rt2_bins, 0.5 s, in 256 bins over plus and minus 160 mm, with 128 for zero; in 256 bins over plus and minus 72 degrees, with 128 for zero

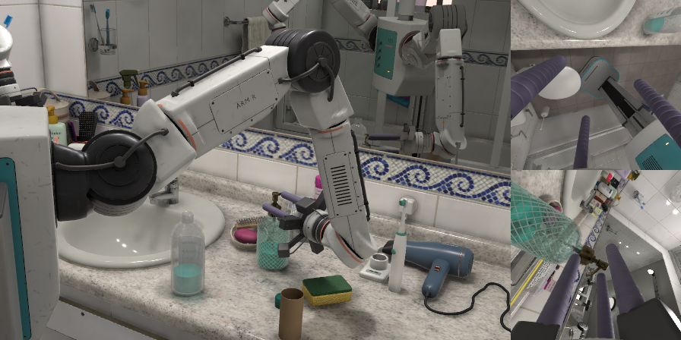R 432 -638 1024, 96 29 -5, -28 94 17, 48. L 566 -95 1138, -22 -21 -95, -54 -79 30, 116. Camera -753 -169 1551, 89 -31 -33, -32 -95 4

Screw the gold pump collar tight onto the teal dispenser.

0 118 125 139 111 150 138 137 128 128 128 128 128 128 0
